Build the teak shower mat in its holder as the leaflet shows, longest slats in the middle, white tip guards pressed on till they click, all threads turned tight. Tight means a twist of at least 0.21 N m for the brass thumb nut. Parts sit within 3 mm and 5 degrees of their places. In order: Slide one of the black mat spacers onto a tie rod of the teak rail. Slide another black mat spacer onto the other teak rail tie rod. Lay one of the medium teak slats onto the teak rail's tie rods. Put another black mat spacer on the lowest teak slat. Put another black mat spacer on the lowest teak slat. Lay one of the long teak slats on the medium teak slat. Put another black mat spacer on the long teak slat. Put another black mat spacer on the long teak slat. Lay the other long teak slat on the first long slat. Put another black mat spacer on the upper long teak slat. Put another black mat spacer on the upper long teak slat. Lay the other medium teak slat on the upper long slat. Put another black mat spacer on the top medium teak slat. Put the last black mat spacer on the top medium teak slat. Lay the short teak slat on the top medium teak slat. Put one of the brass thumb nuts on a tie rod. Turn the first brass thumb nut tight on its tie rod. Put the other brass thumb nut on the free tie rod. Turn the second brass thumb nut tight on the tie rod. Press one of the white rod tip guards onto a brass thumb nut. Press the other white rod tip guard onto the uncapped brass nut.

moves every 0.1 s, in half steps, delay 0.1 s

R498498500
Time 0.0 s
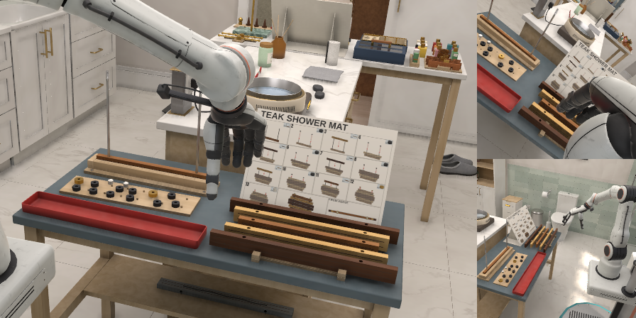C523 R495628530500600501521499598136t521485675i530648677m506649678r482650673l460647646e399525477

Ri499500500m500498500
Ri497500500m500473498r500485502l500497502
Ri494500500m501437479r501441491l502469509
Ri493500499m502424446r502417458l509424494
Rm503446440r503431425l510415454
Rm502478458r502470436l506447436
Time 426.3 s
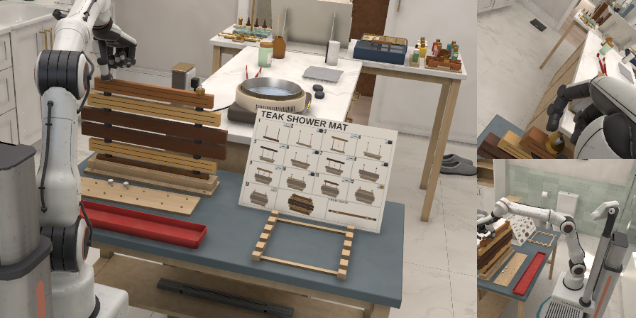C523 R404631689500600501528500596008t508546655i542586657m509563599r486559588l470558580e408589555

Rt507510498i494490497
Rt507507499i494493497
Rt507505499
Rt508505498i494494497
Rt509505497i494494496
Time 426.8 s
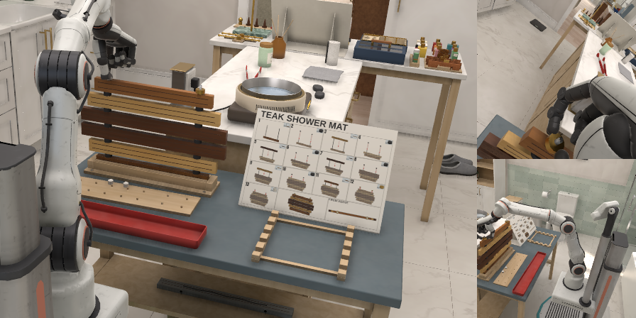C523 R405631689500600501528499596003t512549655i538583657m509563599r486559588l470558580e408589555

Rt510505497i493495496
Rt510506496i493494496
Rt510507496i494494496
Rt509508496i495493496
Rt507509497
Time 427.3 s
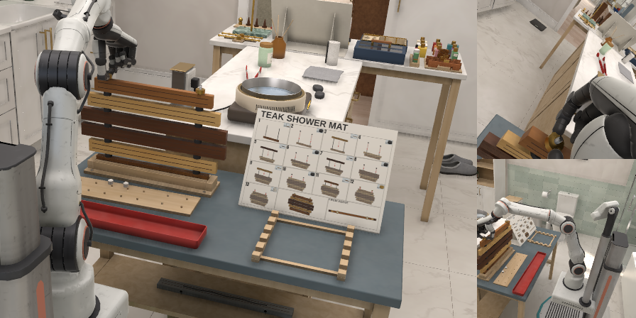C523 R405631689500600501528500596009t522545655i528586657m509563599r486559588l470558580e408589555

Rt503499500i498502500
Rt501496500i499505500
Rt501495500i499505500
Rt496496500i503503500
Rt490500500i510500500
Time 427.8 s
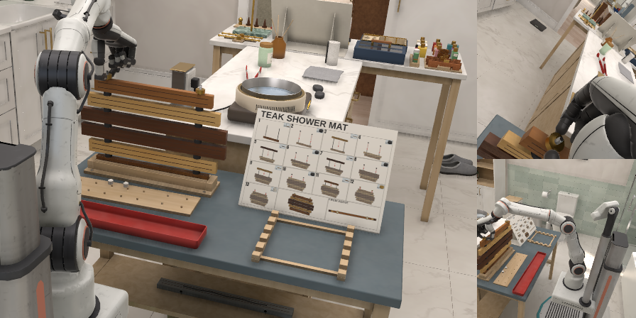C523 R404631689500600501528500596016t526540655i525591656m509563599r486559588l470558580e408589555

Rt484504500i515496500
Rt486507500i514494500
Rt493507499i507493499
Rt501509499i499492498
Rt506510498i494490497
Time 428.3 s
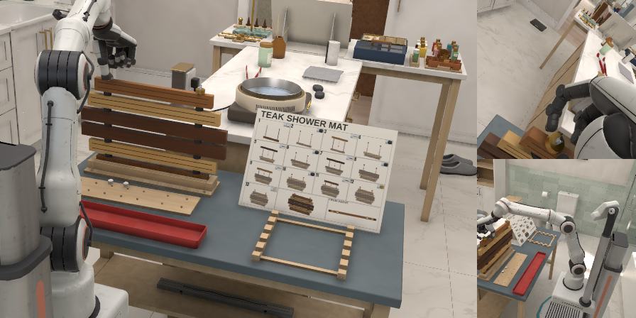C523 R405631689500600501528500596006t509547655i542584656m509563599r486559588l470558580e408589555

Rt508508499i494492498
hold
Rt507504498i495494497
Rt508504497i494495496
Rt509504497i493495496
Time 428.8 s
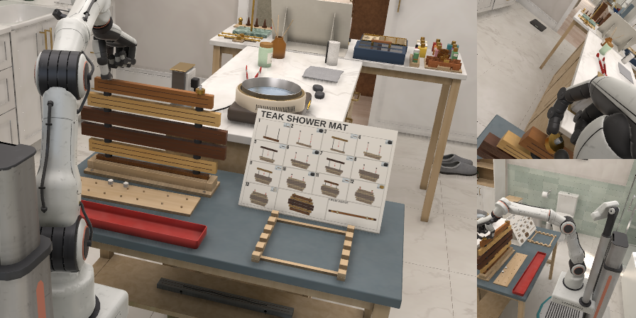C523 R405630689500600501528499596003t513549655i538582657m509563599r486559588l470558580e408589555

Rt510505496i493495496
Rt511506497i494495497
Rt511507497i495494497
Ri496493497
R498498498t505499500i497501500
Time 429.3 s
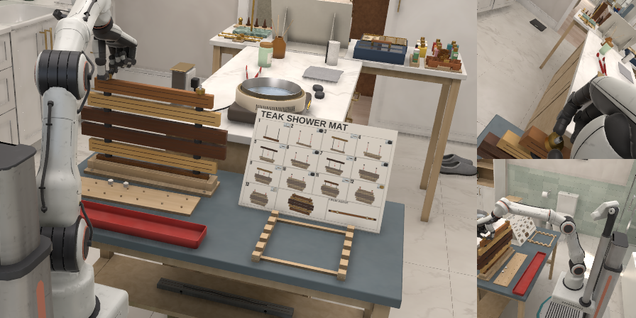C523 R405631689500600501528500596009t523544655i527586656m509563599r486559588l470558580e408589555

Rt502498499i498504500
Rt502496499i499506500
Rt499496500i501504500
Rt492498500i507502500
Rt485502500i513497500
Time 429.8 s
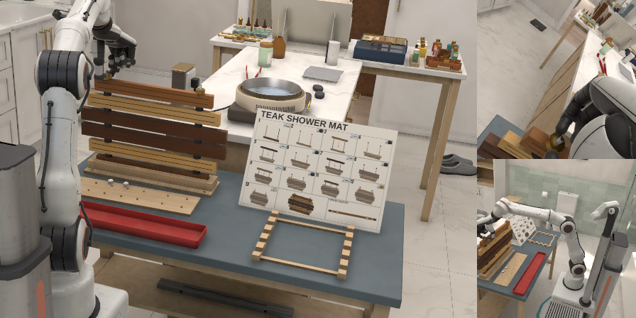C523 R404631689500600501528500596017t526540655i526592657m509563599r486559588l470558580e408589555

Rt484506500i515494500
Rt490507500i510493500
Rt498508500i502493499
Rt505510498i496491497
Rt507511497i494490496
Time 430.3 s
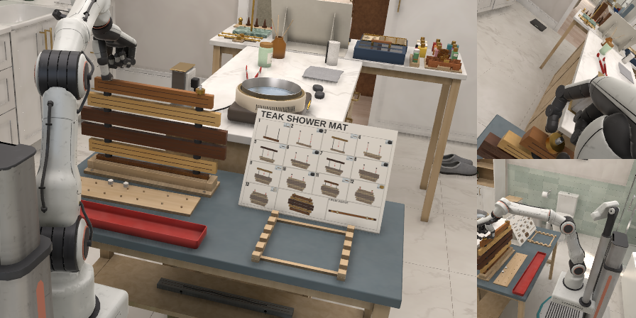C523 R404631689500600501528500596004t509548655i541583656m509563599r486559588l470558580e408589555

Rt507506498i495493497
Rt507505498i495494497
Rt508504498i494495497
Rt509504498i493495497
Rt510505497i493495496
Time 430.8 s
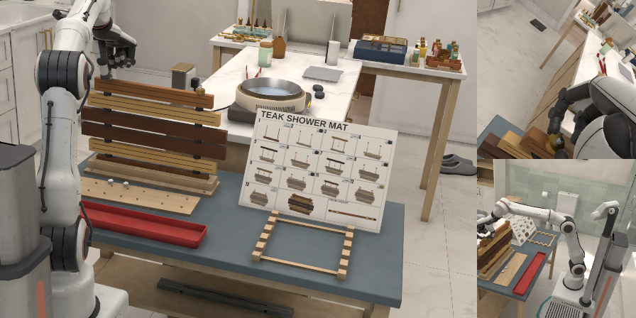C523 R404631689500600501528499596004t513548655i536583656m509563599r486559588l470558580e408589555

Rt511506496i493495496
Rt511507496i494494496
Rt511508497
hold
Rt504498500i498503500
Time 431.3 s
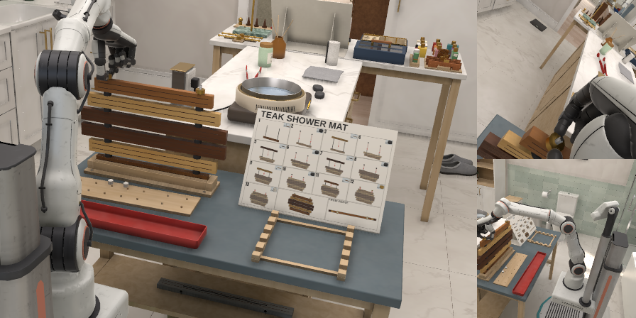C523 R404631689500600501528500596009t524544655i526586656m509563599r486559588l470558580e408589555

Rt502495500i498506501
Ri499506500
Rt495497500i504503500
Rt488501500i511499500
Rt484505500i515495500
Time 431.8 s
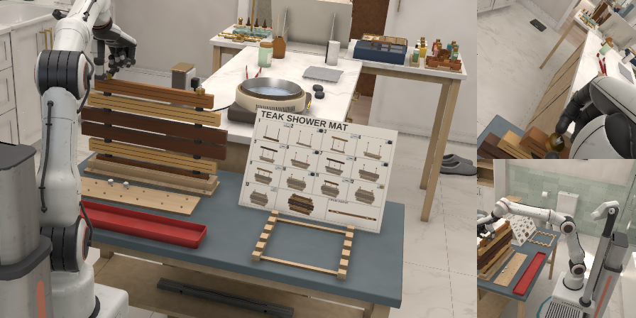C523 R404631689500600501528499596017t523540655i527592656m509563599r486559588l470558580e408589555

Rt486507500i513493500
Rt494507499i505493499
Rt502509498i498491498
Rt507510498i494490497
Rt508507499
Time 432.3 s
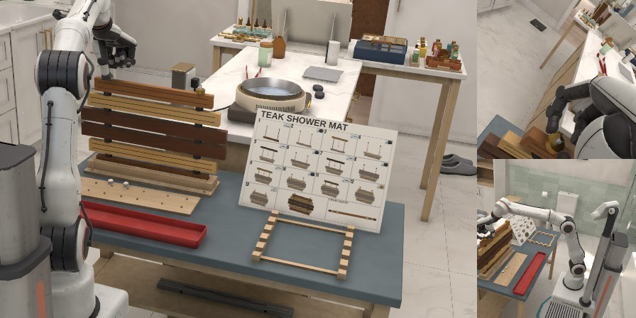C523 R404631689500600501528500596001t510550654i540582656m509563599r486559588l470558580e408589555

Rt507505499i495494497
Rt508505498i495495497
Rt509504497i494495496
Rt510504497i493495496
Rt512505497i493495496
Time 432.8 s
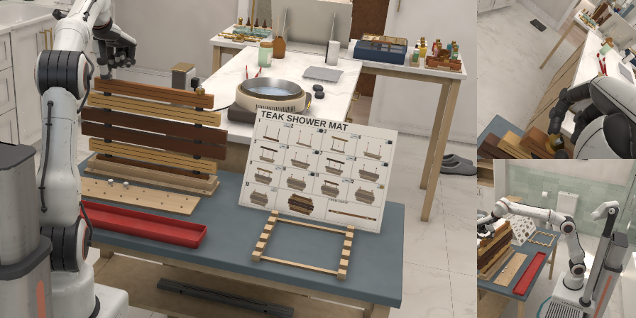C523 R404631689500600501528500596004t513548655i536583656m509563599r486559588l470558580e408589555

Rt512506497i493495497
Rt512507497i495494497
Rt511508497i497493497
Rt506499500i497502500
R501498496500502500500t504496500i498504500
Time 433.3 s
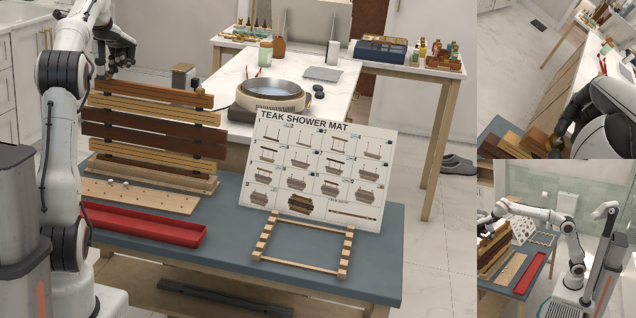C523 R404631689500600501528500596009t523544655i526586656m509563599r486559588l470558580e408589555

Rt503495500i499506500
R500498498t498496500i502503500
Rt491499500i508501500
Rt485504500i514496500
Rt485507500i515494500
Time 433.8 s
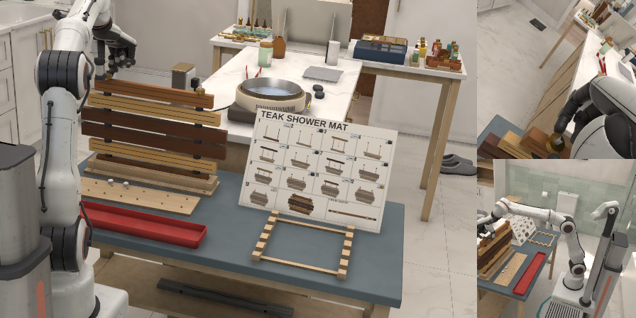C523 R404631689500600500528500596017t520540655i530592657m509563599r486559588l470558580e408589555

Rt491507499i508493499
Rt499508499i500492498
Rt506510498i495491497
Rt507510498i494491497
Rt507506499i495493498
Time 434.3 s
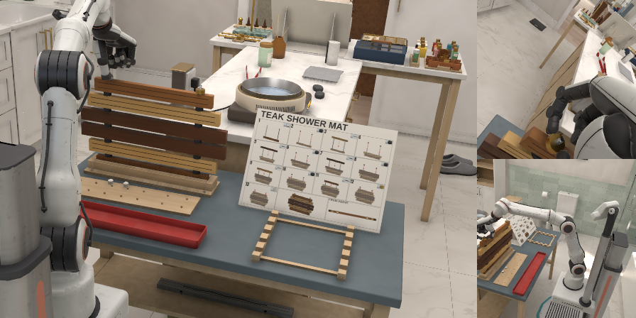C523 R404631689500600500528500596002t510550655i540582656m509563599r486559588l470558580e408589555

Rt508505498i495494497
Rt509504497i494494496
Rt511505497i494495496
Rt512505497i493495496
Rt513506497i494495497
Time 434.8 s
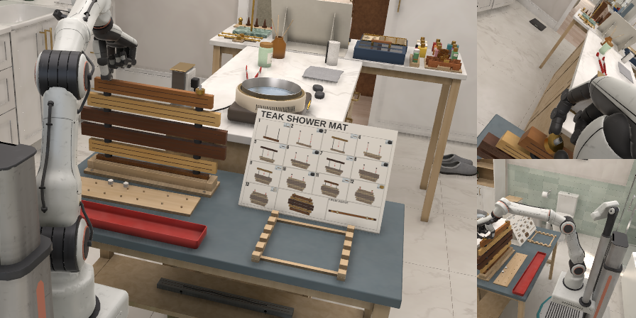C523 R405631689500600500528500596004t513548655i534583656m509563599r486559588l470558580e408589555

R497498497t513506497i494495497
Rt513507497
Ri498495498
Rt508504498i500498499
Rt505497500i499504501
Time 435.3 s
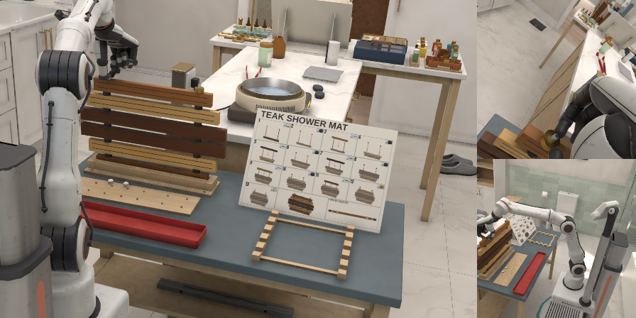C523 R406631689500600501528500596005t522548654i526583655m509563599r486559588l470558580e408589555

Rt504492500i498508501
Rt504493501
Rt501496500i500503500
Rt499498500
Ri501501500
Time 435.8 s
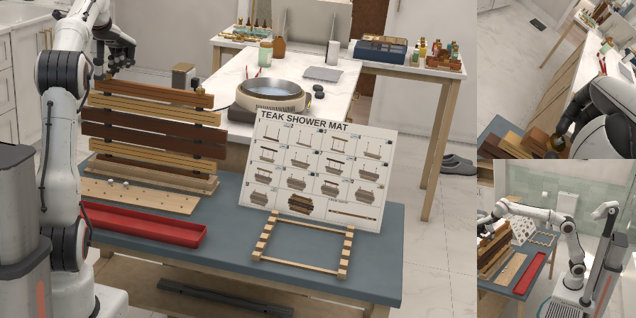C523 R404631689500600500528500596018t526539655i525592656m509563599r486559588l470558580e408589555

Rt500501500i499500500
Rt499501500i499501500m500499503r500499502l500500501
Ri499501500m500499506r499500503l500499502
Rm500500503r499500503l500500502
R501498496500492500500t499500500i500501500m500500503r500500503l500499502
R499498496502480500500m500500502l500499502
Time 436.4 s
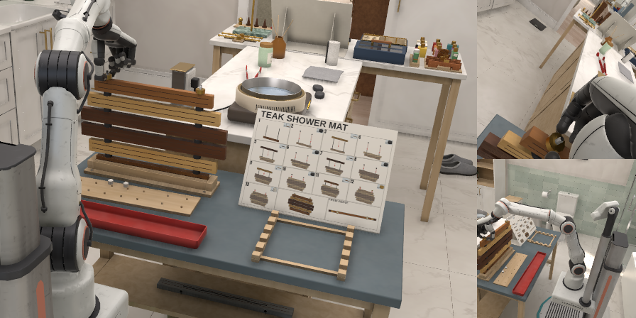C523 R404631689500600500528500596017t525539655i524593657m509562603r486558591l469557582e408589555

R500496498502470500500r500499502
R500496498500466500500l501499501
R500498498500464502500r500499501
R500498498502464502500
R502496498502466502500
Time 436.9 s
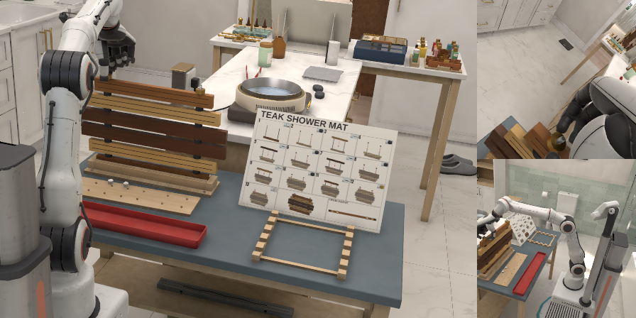C523 R404631689500600501498499600018t524539655i524594657m509562605r486557593l470555584e410589555

R502498498500466502500
R502498498500466502500
R500498498500466502500
R500498498500466502500
R500498498502466502500
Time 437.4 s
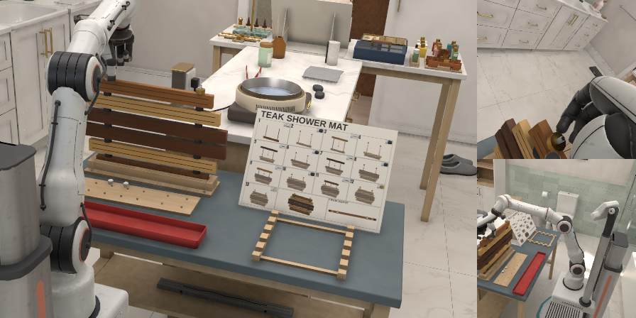C523 R404631689500600501466499594018t524539655i524594657m509562605r486557594l470555584e413591559

R500498498500472502500
R500498498500486500500
hold
R501498496
Rt500505500i500495500
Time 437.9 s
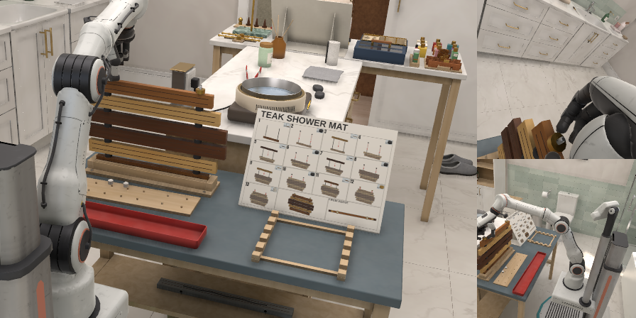C523 R404631689500600501451499587018t524539655i524594657m509562605r486557594l470555584e414593563

hold
Ri500495500
Rt500502500i500500499
Rt500501499i501495498m500500499r500500499
Rt501508496i502489495m500500496r500501496l500501497
